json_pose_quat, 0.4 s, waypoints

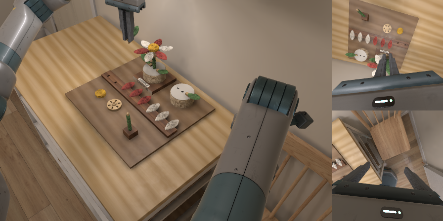R 681 30 277, 0 0 -100, 0 -100 0, 128. L 432 639 267, -2 -3 -100, -85 53 0, 11. Base. Camera 495 -268 862, 6 67 -74, 100 -8 0
{"right": {"position": [0.681, 0.030, 0.277], "rotation": [0.001, 1.000, 0.000, -0.001], "gripper": 0.128}, "left": {"position": [0.432, 0.639, 0.267], "rotation": [0.015, 0.486, -0.874, 0.008], "gripper": 0.011}, "base": [0.000, 0.000, 0.000]}

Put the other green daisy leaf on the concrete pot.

{"right": {"position": [0.681, 0.029, 0.277]}, "left": {"position": [0.543, 0.600, 0.277], "rotation": [0.018, 0.591, -0.807, 0.013], "gripper": 0.000}}
